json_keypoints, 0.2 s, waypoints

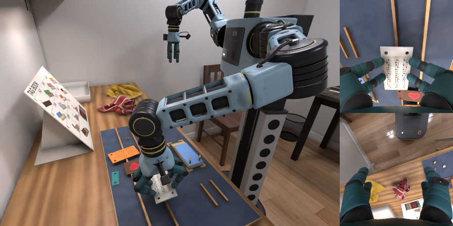R 353 -209 294, 0 0 -100, 0 100 0, 112, tips 19 -66 131, 19 66 131, -19 66 131, -19 -66 131. L 437 452 49, -16 -5 -99, 96 23 -16, 42, tips 19 29 114, 19 -29 114, -19 -29 114, -19 29 115. Base. Camera 454 801 440, -8 -90 -43, -100 8 2
{"right": {"points": [353.5, -209.2, 414.2, 353.2, -275.1, 294.2, 353.2, -143.4, 294.2], "thumb": [18.6, -65.8, 131.2], "index": [18.6, 65.7, 131.2], "middle": [-18.6, 65.7, 131.2], "ring": [-18.6, -65.7, 131.2]}, "left": {"points": [456.0, 457.6, 167.0, 467.1, 459.0, 43.6, 407.6, 444.5, 53.7], "thumb": [18.6, 29.3, 113.9], "index": [18.6, -28.9, 113.8], "middle": [-18.6, -28.9, 114.0], "ring": [-18.6, 29.2, 115.1]}, "base": [0.0, 0.0, 0.000]}

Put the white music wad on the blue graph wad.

{"right": {"points": [353.2, -209.6, 414.1, 353.1, -275.3, 294.0, 353.0, -143.6, 294.2]}, "left": {"points": [421.5, 408.6, 179.0, 430.8, 410.3, 57.1, 385.6, 397.5, 62.6], "thumb": [18.6, 16.3, 107.9], "index": [18.6, -9.9, 104.8], "middle": [-18.6, -9.9, 105.0], "ring": [-18.6, 13.2, 109.0]}}
